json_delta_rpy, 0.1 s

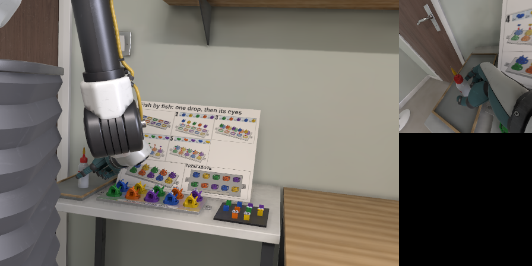R 480 -164 54, 20 80 -57, 97 -25 0, 29, tips 15 16 125, 15 77 125, 6 44 74, -10 41 65, -22 39 59. Base. Camera -623 -263 336, 97 -21 -13, -21 -98 6

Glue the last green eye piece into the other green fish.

{"arm": {"position": {"x": -0.6, "y": -2.0, "z": 2.6}, "grip": 0.31, "ring": {"ring_x": 0.0, "ring_y": -1.0, "ring_z": 0.6}}}
